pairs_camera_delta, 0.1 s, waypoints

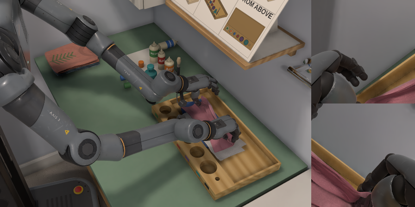R 255 110 1255, 38 52 77, 80 -60 1, 0, tips 15 38 124, 24 51 125, 6 50 125, -13 48 121. L 196 -26 1366, 38 51 77, -80 60 -1, 60, tips 17 -8 124, 27 -85 125, 6 -85 125, -16 -81 121. Camera 991, -1 -72 -69

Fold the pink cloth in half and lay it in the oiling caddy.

R: position x=-1 y=+0 z=-1 rotation rx=-0.1 ry=-0.1 rz=+0.2 thumb thumb_x=+7 thumb_y=+38 thumb_z=-20 index index_x=-2 index_y=-23 index_z=-12 middle middle_x=+0 middle_y=-12 middle_z=-6 ring ring_x=+0 ring_y=+0 ring_z=+0 | L: position x=-3 y=-10 z=-11 rotation rx=+0.0 ry=+0.0 rz=+0.1 grip=+1 thumb thumb_x=+0 thumb_y=+1 thumb_z=+0 index index_x=+0 index_y=-1 index_z=+0 middle middle_x=+0 middle_y=+0 middle_z=+0 ring ring_x=-1 ring_y=-4 ring_z=-1
